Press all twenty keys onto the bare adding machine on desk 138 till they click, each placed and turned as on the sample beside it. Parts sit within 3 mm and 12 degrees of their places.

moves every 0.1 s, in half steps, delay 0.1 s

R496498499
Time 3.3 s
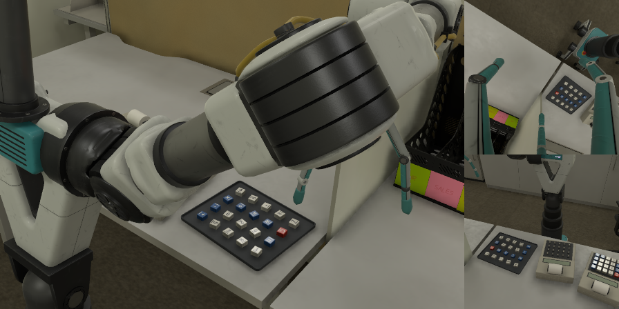C533 R551633424500600500420500560175t500404700i583548700m417548700e516550342

hold
R497500499e506500498
R498500501e510494499
Re512488498
Re514482497
Re516478497
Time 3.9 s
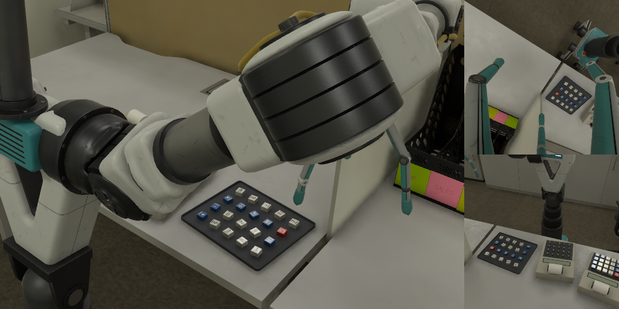C533 R551633424500600500420500560175t500404700i583548700m417548700e518547342

Re518474498
Re520472497
Re521470499
Re521468499
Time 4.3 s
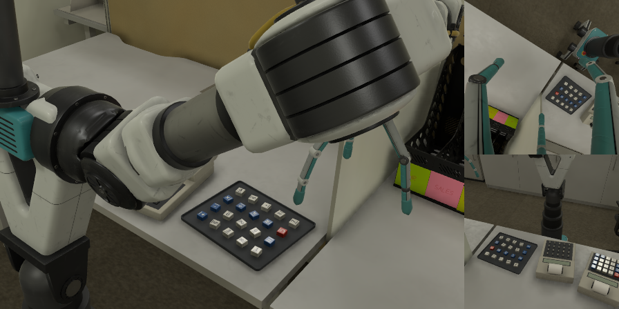C533 R551633424500600500420500561175t500404700i583548700m417548700e520542342

Re521468499
Re521468499
Re521470499
Re521470499
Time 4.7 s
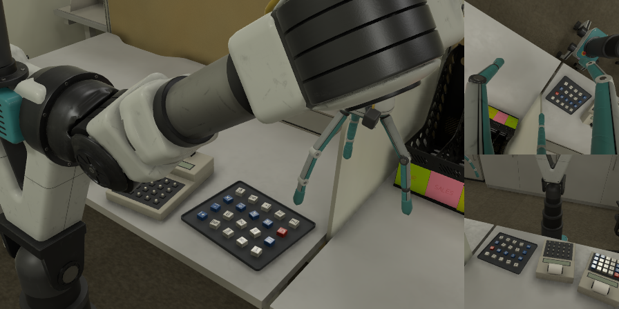C533 R551633424500600500420500560175t500404700i583548700m417548700e524535343

Re522472501
R496496499e519474500
R496496499e515480499
Re510486499
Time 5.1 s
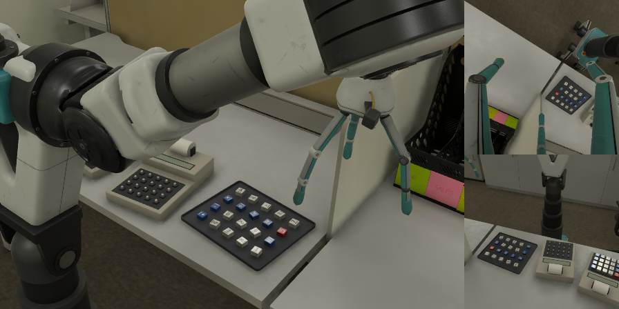C533 R551633424500600500420500560175t500404700i583548700m417548700e527530344

R498496501
Re505498496
hold
hold
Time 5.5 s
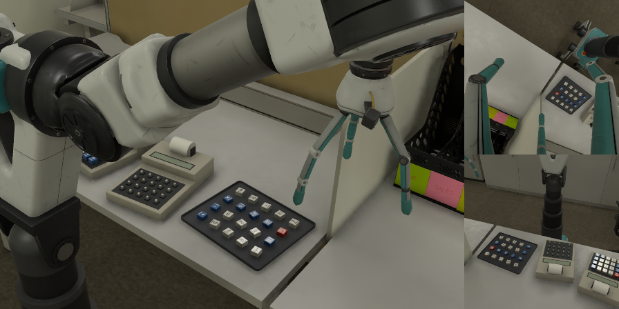C533 R551633424500600500420500560175t500404700i583548700m417548700e528528344

hold
hold
R490500508506500504500t500505500i495497500m505497500
R481504519513502508500t500511500i491495500m509495500
R467510539525504517500t500512500i490494500m510494500
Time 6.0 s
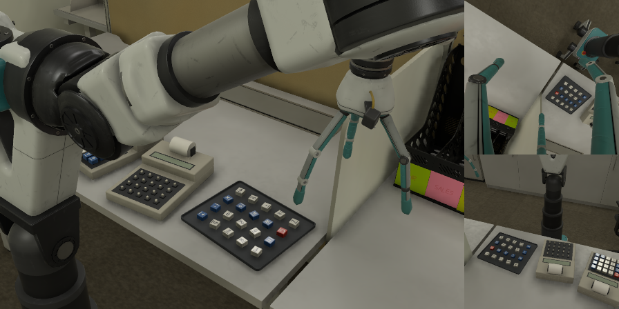C533 R550633425499600502420498560172t500407700i580546700m420546700e528530343

R457514558533506522500t500511500i491495500m509495500
R446512576544506529500t500511500i490495500m510495500
R441506591549506531500t500511500i491495500m509495500
R439496598552504533500t500511500i491494500m509494500
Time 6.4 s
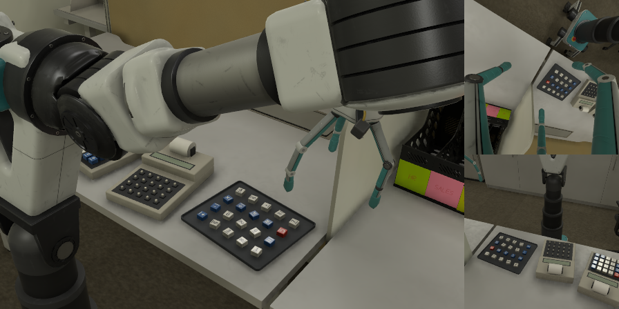C533 R542636436485596522424474560140t500424700i566539700m434539700e532543336

R441486603552506533500t500511500i491494500m509494500
R443476605550506533500t500511500i490494500m509494500
R445468604547506532500t500511500i490495500m510495500
R448462601545506531500t500511500i490495500m510495500
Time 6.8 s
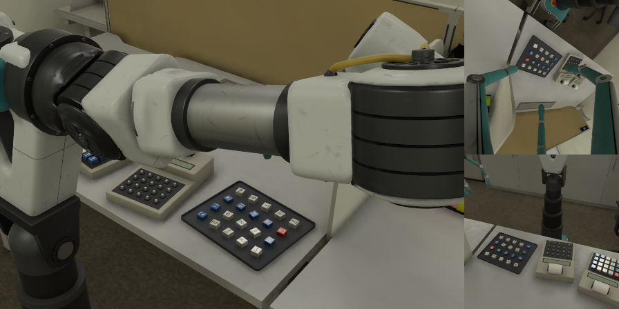C533 R531633456469581550434443550112t500439700i554531700m445531700e537559334

R452456599542506530500t500511500i490494500m510495500
R457452596540506528500t500512500i490494500m510494500
R460450592540508528500t500512500i490494500m510494500
R465448587535508528500t500512500i490494500m510494500
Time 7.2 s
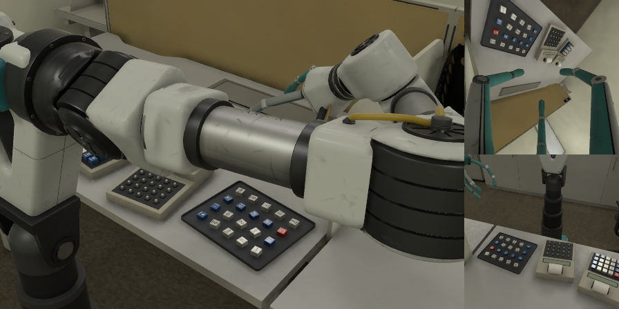C533 R523624474458559569448422535082t500454700i541524700m458524700e542572337

R468450579532508525500t500512500i489494500m510494500
R475456568526508520500t500512500i489494500m511494500
R479464556520506516500t500513500i489494500m511494500
R484472539513504512500t500511500i489494500m511494500
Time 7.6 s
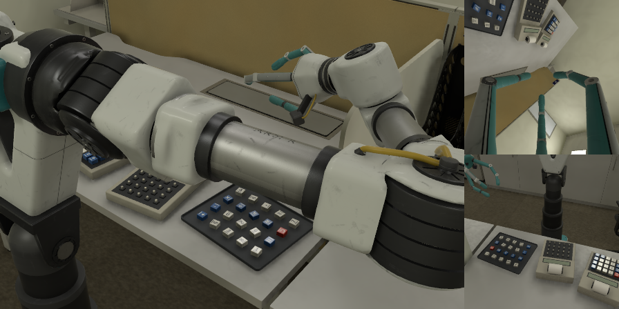C533 R518615488454539580462410522051t500470700i528516700m471517700e545583341

R488480525509502507500t500506500i495497500m505497500
Ri495497500m505497500
R494494506t500504499i495497499m505497499
Rt500508498i490494497m510494497
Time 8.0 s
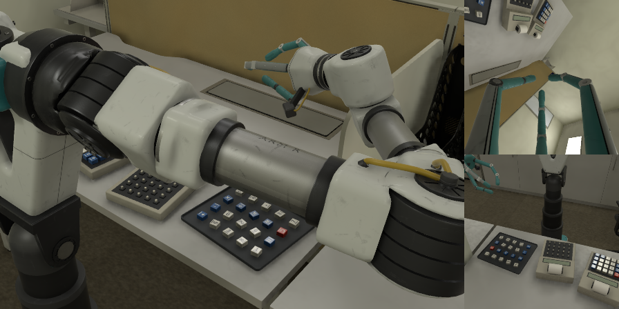C533 R517612492454533582466408518032t500479700i519511700m480512700e546586343

Rt500499500i500499500m501499500
Rt500496501i503502501
hold
Rt500499500m498501500
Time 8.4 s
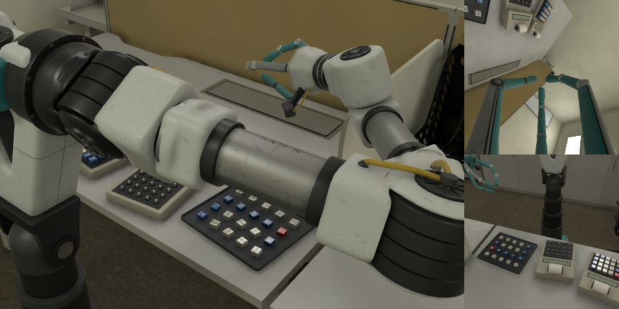C533 R517612492454533582466408518027t500479700i517510699m483510699e546586343

hold
R492494503
hold
hold
hold
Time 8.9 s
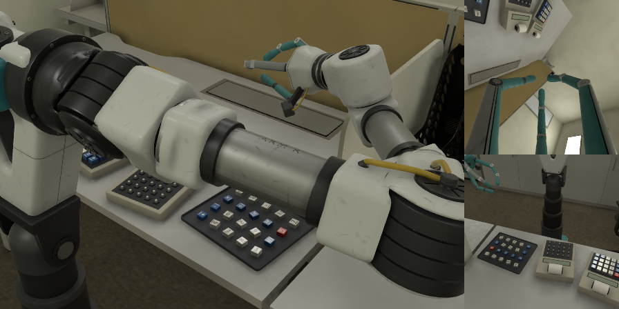C533 R516611492454533582466408518029t500479699i518511700m482510699e546586343

R497496503
R498494507501502502500
R503486516504506505500
R513472531510512509500
R526456550516520516500e507516513
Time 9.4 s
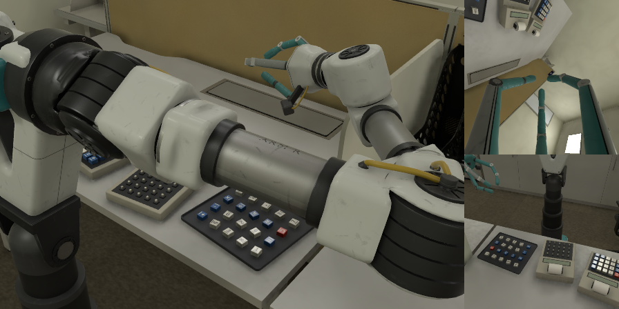C533 R518609494455530584469406517029t500479699i518511700m482510699e547587344

R542446566521530522500e509522518
R561446578520538527500e512532528
R577458585517546530500e514540535
R590476587510550535500e517546547
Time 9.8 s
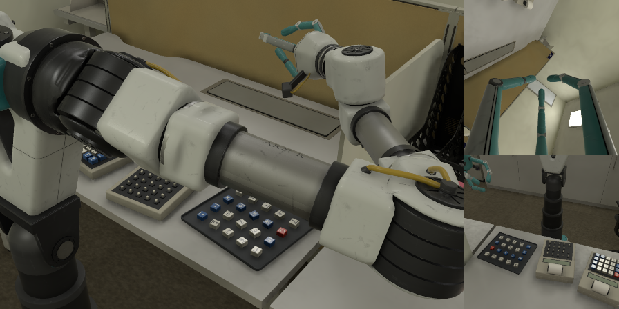C533 R529600507470514594486401510029t500479699i518511700m482510699e549592349

R592506586500554536500e518548551
R585538580487552536500e517548560
R569570571475548532500e516546564
R548596557466542529500e514540565
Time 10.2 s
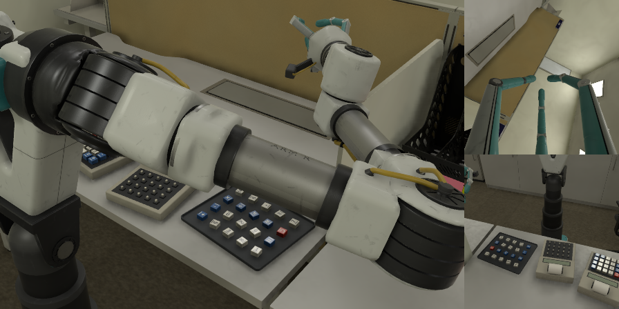C533 R546604521496514599511402515029t500479699i518511700m482510699e552600360

R523614543458534525500e514532563
R501616527454526520500e512522557
R486610515455518516500
R479590505461510509500
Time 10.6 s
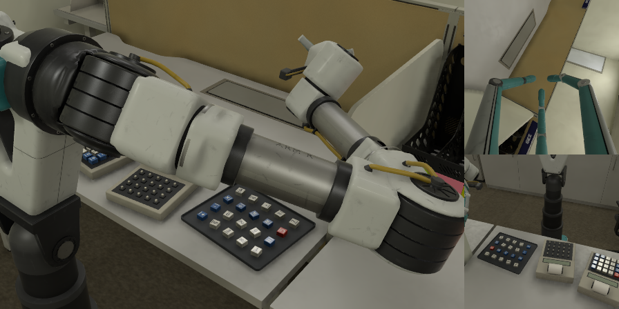C533 R550626527508539592528411535029t500479699i518511700m482510699e555605371

R478566499470506506500
R482540498480502505500
hold
hold
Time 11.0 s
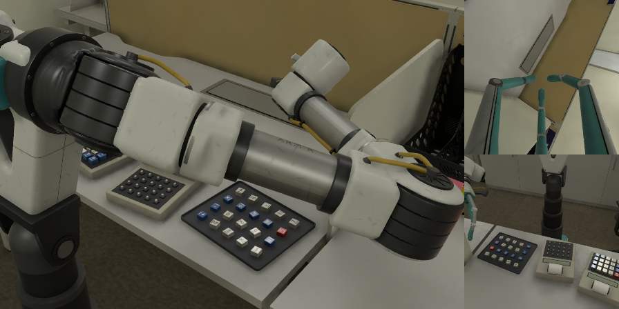C533 R547636526509551585532417546029t500479699i518511700m482510699e555605375

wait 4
R497496499
hold
hold
R497498499
hold
hold
R495500491496500499500
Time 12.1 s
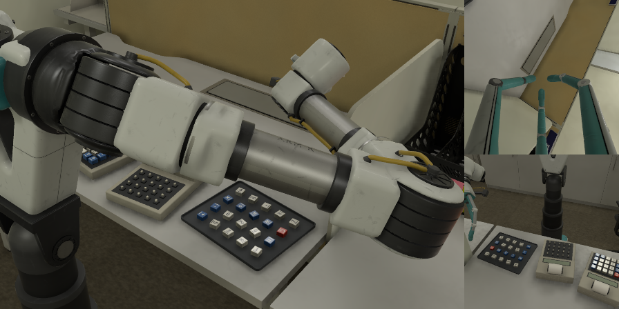C533 R547636526509552585532418547029t500479699i518511700m482510699e555605375

R491504480487500500500
R485510463476500498500
R478520448465498497500
R476528436457494498500
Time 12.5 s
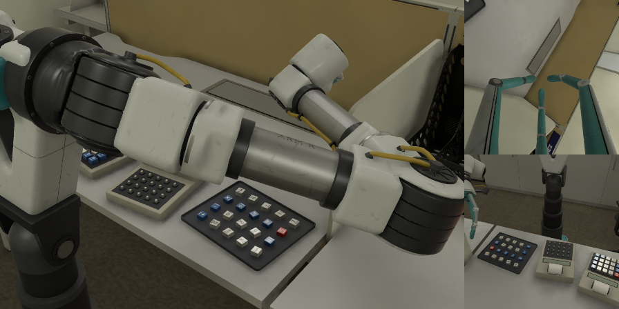C533 R546639521509561579531423556029t500479699i518511700m482510699e556602375

R471536430451492498500
R470542426449492499500
R470548428448492497500
R471552430449490499500
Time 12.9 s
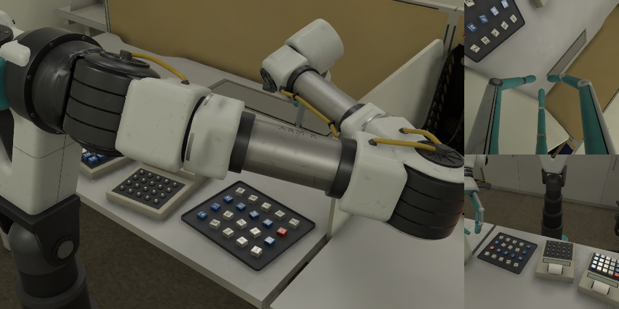C533 R541648507507581559528442577029t500479699i518511700m482510699e558597376

R472558433451490498500
R476562436453490499500
R477566440456490501500
R478570444458490502500
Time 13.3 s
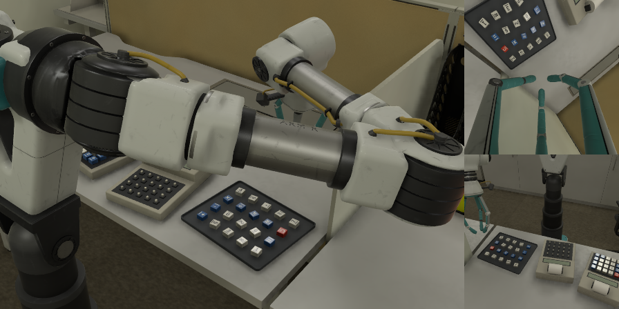C533 R537660494504594534522466591029t500479699i518511700m482510699e558597381

R480576448462490501500e501510527
R482580453466490499500e500514525
R483584457470490500500
R483588464473490501500
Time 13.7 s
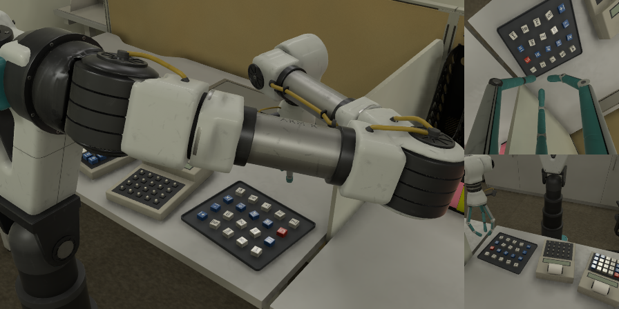C533 R534674484502599514516486598029t500479699i518511700m482510699e558599386

R487592469477490502500
R490592476483490500500
R491592480487490500500
R493580487491492499500
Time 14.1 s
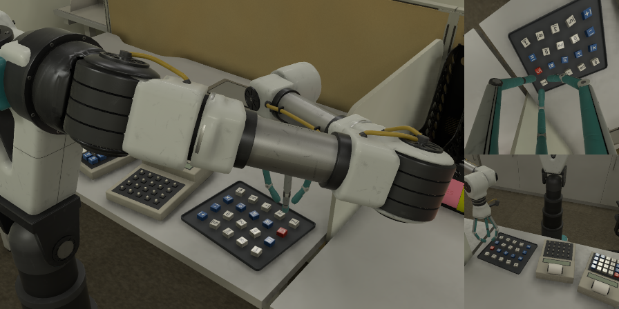C533 R532690479500600502510498599029t500479699i518511700m482510699e557606390

R495564493496492499500
R497544497
R497528499
hold
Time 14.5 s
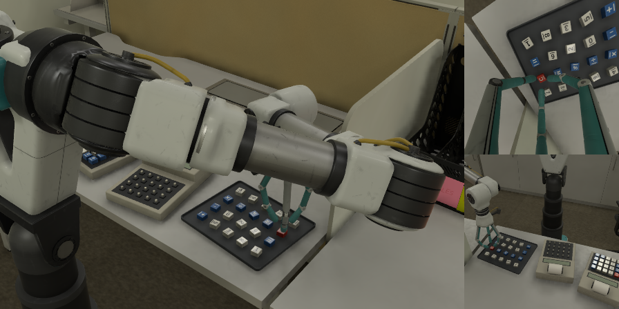C533 R532700477500600500507500600029t500479699i518511700m482510699e556610391

hold
hold
R497498499
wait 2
R497506499
R497512499500502500500
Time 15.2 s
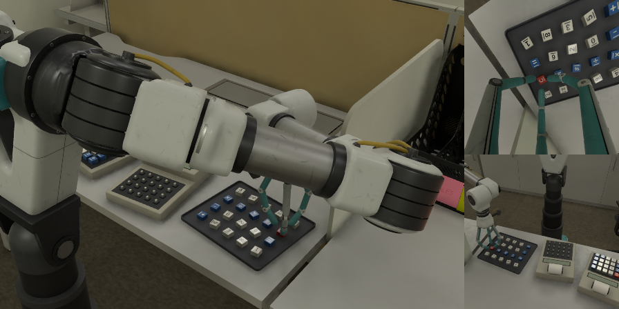C533 R532701477500600500507500600029t500479699i518511700m482510699e556610391

R497518499e500500500
R497518499t500503500i498498500m502499500
R497514499t500505500i496497500m504498500
R497508499t500505500i496497500
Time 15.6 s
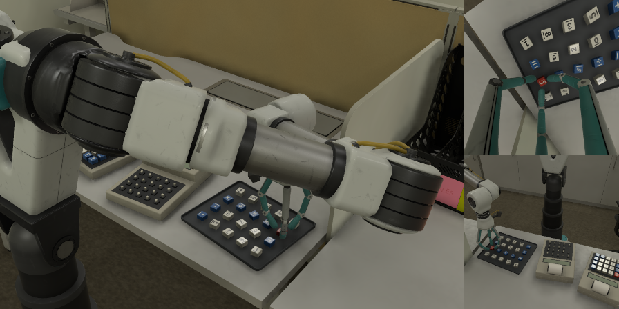C533 R532704477500600500508500600026t500481699i517510700m483510699e556611392

R497504499t500505500i496498500m504498500
Rt500501499i498499499m502499499
Rt500503498i496498498m504497498
Rt500502499
hold
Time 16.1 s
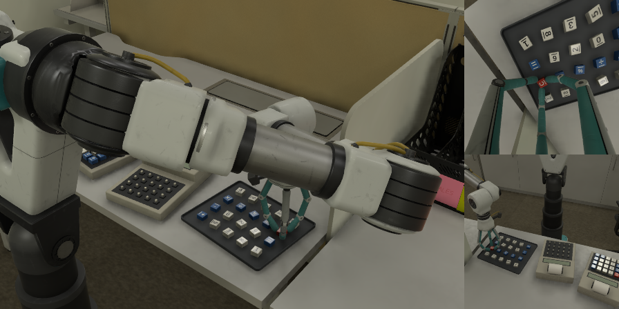C533 R532705477500600500508500600020t500484699i514508699m485509699e556611392

Rm503497499
Rt500503499
hold
R494492502
R489480504500498500500
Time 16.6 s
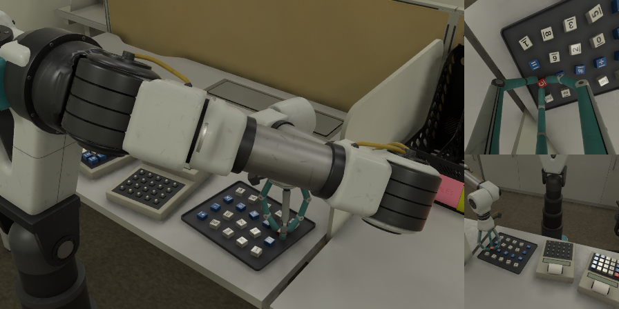C533 R532705477500600500508500600020t500484699i513508699m485509699e556611392

R472466516500488500500
R447456529500472500500
R420456545498456501500
R399458557498446501500
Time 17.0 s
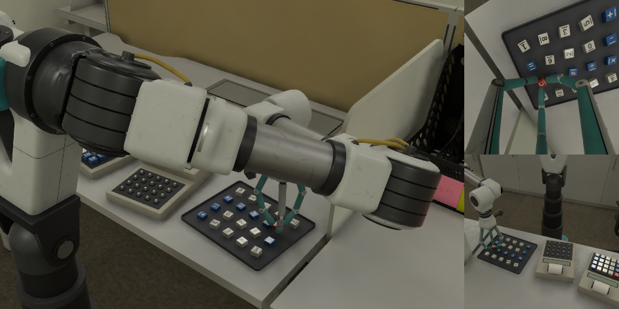C533 R526700480500600500498500600020t500484699i513508699m485509699e556610397

R389464564498440501500
R381470567500436500500e480504607
R380474568500434500500e475502610
R380478568500434500500e468500613
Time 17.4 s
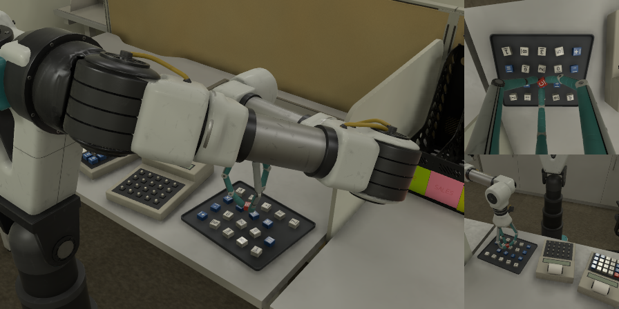C533 R508694492500600500462500593020t500484699i513508699m485509699e552612416

R378482568501436502500e459502614
R377486566501436502500
R377486566501436502500
R380488568500434500500
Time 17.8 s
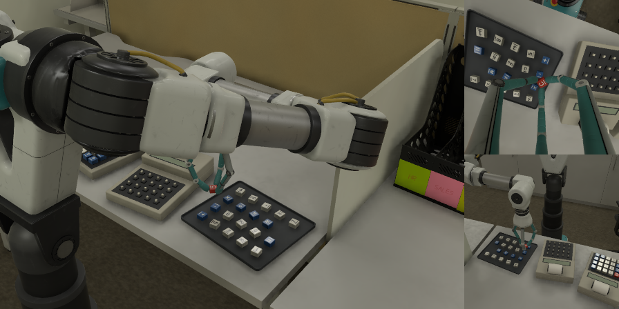C533 R487692504500600499430500571020t500484699i513508699m485509699e544612437

R380492568500434500500
R378496568503436501500
R379498566503436501500
R381502565503438501500
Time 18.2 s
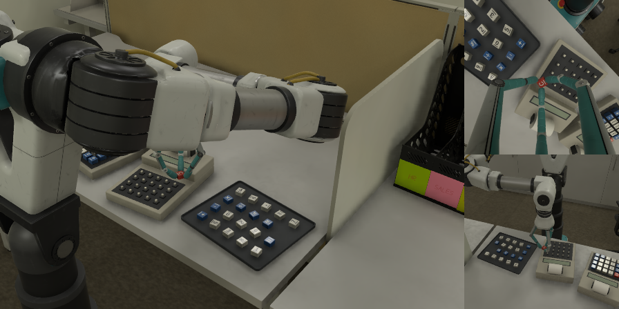C533 R466691516500600499408500538020t500484699i513508699m485509699e531612456

R393506559501442502500
R409512549500452500500
R434514536502466499500
R457516523503482501500i498498500m504497499e464500525
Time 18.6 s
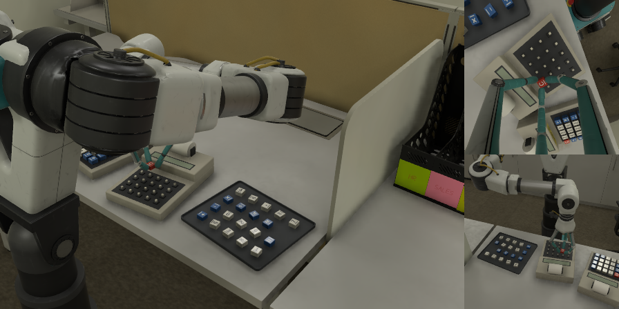C533 R449692526500600498400500506020t500484699i513508699m485509699e517612468

R479514512
hold
hold
R497498499
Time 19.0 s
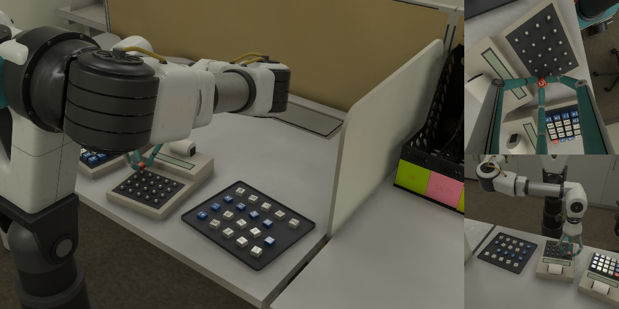C533 R445695528499600499400499501020t500484699i514508699m485509699e515612469

hold
hold
R498502501498500501500
R500506500496500501500
R500510500
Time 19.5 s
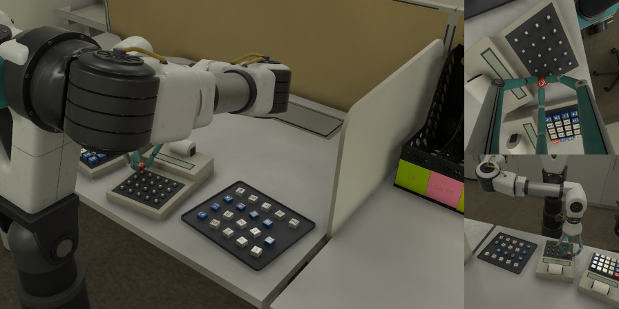C533 R445695528499600499400499501020t500484699i514508700m485509699e515612469

R499510498499502503500
R497508499
R497506499
hold
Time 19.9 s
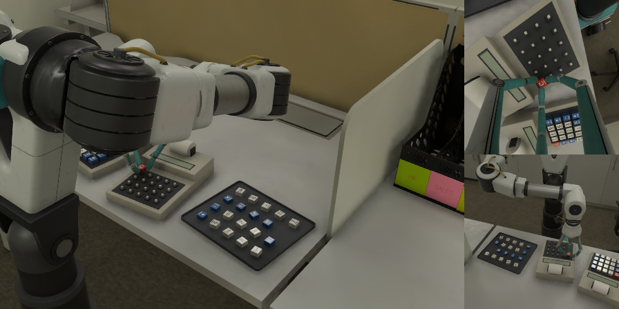C533 R445697528497600498400497502020t500484699i514508700m485509699e515613469

hold
hold
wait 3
R499500498
hold
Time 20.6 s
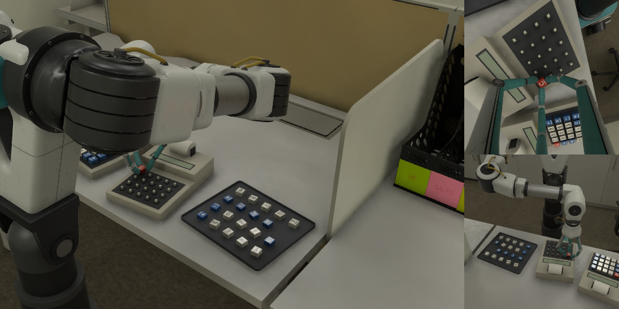C533 R445697528497600498400497502020t500484699i514507699m485509699e515613468

hold
hold
Rt500502500i498499499m503497499
Rt500501500i499500500m501499500
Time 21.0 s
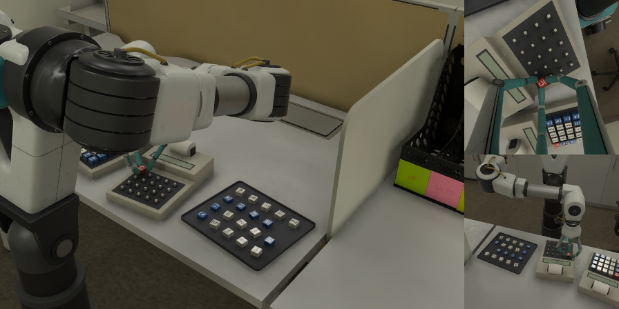C533 R445697528497600498400497502020t500484699i514507699m485509699e515613468

Rt500499500i501500500m499500500
Ri502501500m499501500
Rt500498500i502501500m498501500
Rm499501500
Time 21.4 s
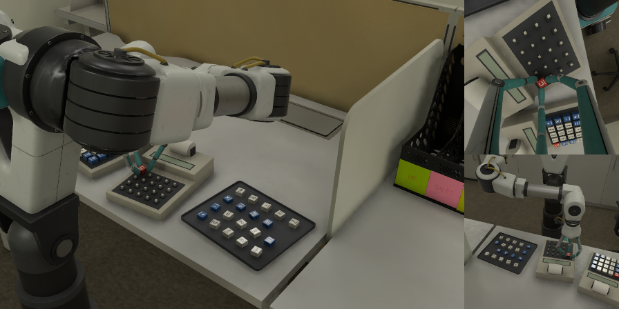C533 R445697528497600498400497502023t500483699i515508699m484509699e515613468

Ri502501500
Rt500499500i502501500
hold
Rt500499500i501501500
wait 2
R498492501499500498500
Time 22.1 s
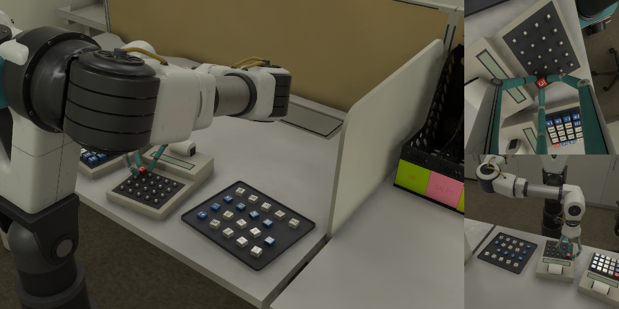C533 R445697528497600498400497502027t500480699i518510700m483510699e515613468

R496486499501500497500
R496482499
R495482498503500497500t500502500i497499500m502499500
R496486499502500495500t500504500i495497500m504498500
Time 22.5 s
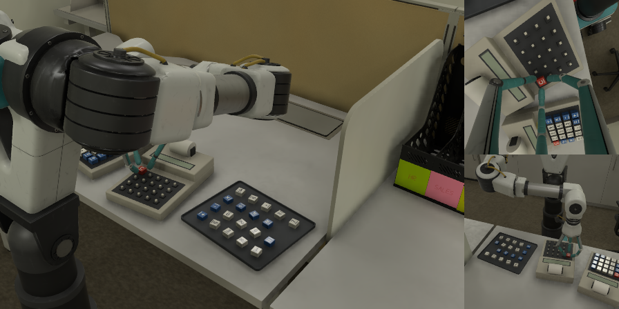C533 R445695527498600499400498502027t500481699i517510700m483510699e515612469

R496492499t500504500m504498500
R496498499t500504500i495497500m504498500
R497502499t500504500i495497500m504497500
R499504498t500504500i495497500m504497500
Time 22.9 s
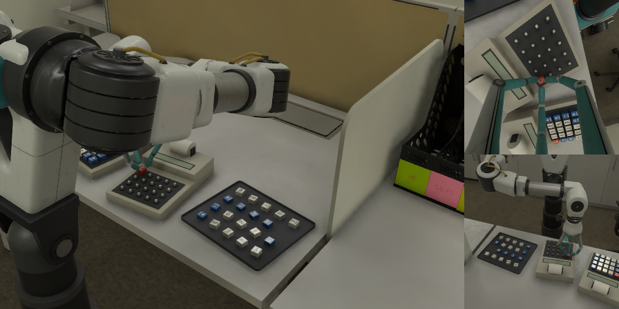C533 R445694528500600499400500502014t500486699i511506700m489507699e515612469

R497506499t500504500i495497500m504498500
R497508499t500504500i495497500m504498500
R497512499t500504500i495497500m504498500
R497516499t500504500i496498500m504498500
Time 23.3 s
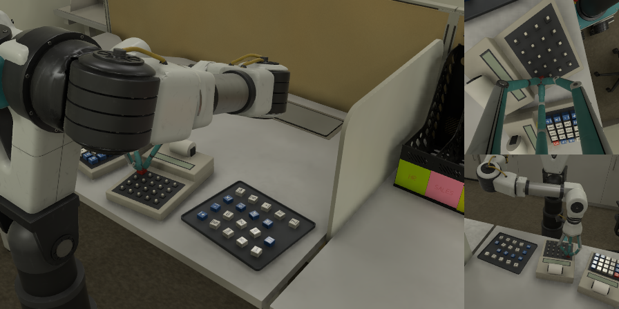C533 R445696527500600499400500502002t500492699i505502700m493504699e514612469

R500522500t500504500m504498500
R500522500t500505500m505498500
Rt500501500i498500500m501499500
R500522500499500498500t500504498i494497498m505497498
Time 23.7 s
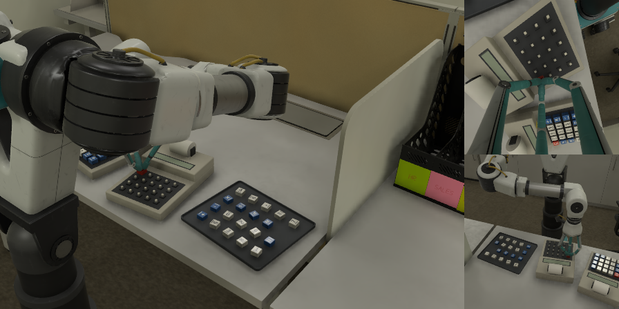C533 R445696528500600500400500502000t500493700i505502700m494504700e514613469

hold
Rt500504499
Ri493497499m505497499
R499512498
R499500498
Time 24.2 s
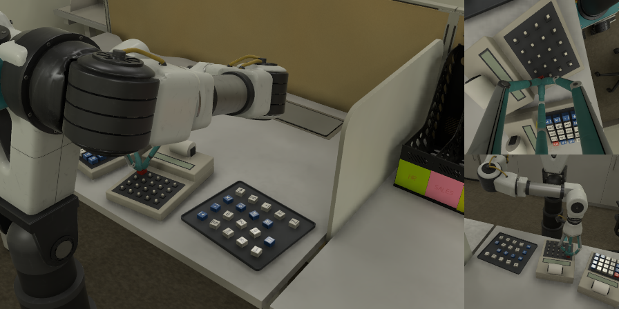C533 R445696528501600500400501502000t500494699i505502699m495503699e514613469

R505488496t500502499i496498499m503498499
R516480490t500495500i503502500m497502500
R536474481500506500500t500488500i511507500m490506500
R561474468500510500500t500487500i513508500m488507500
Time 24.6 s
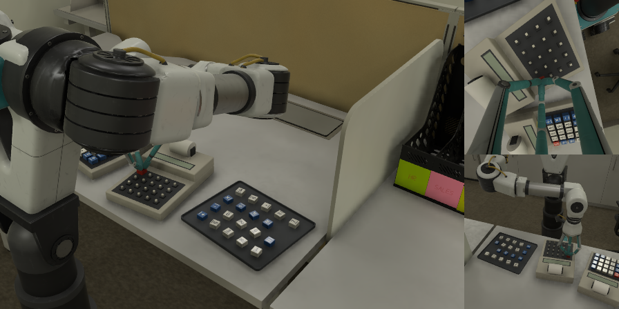C533 R446694527501600500400501502004t500491699i506503699m493504699e517612468

R587478457500516500500t500491500
R606484446500520500500
R619490439500524500500e594486412
R624496437500524500500
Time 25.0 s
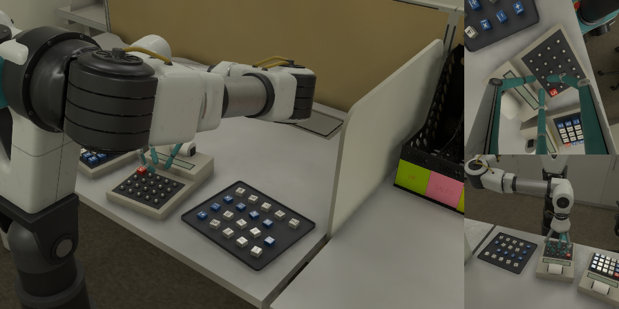C533 R462691519500600500401500512029t500479699i518510699m482510699e532610456

R625500439500524500500
R625504439497524499500
R623506440497524499500
R623510440499524498500
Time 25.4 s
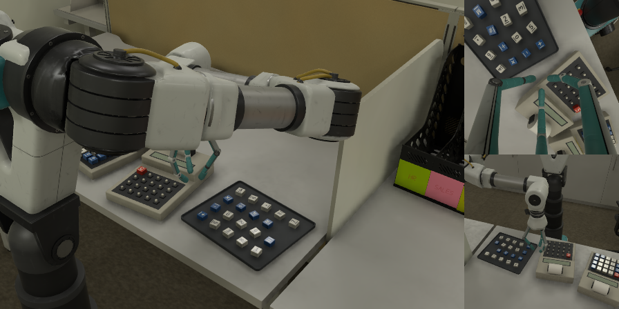C533 R484691508500600500404500526029t500479699i518510699m482510699e545608438

R620516439500524500500
R619522439500522500500e545488393
R606526446499520498500
R587530457499518498500
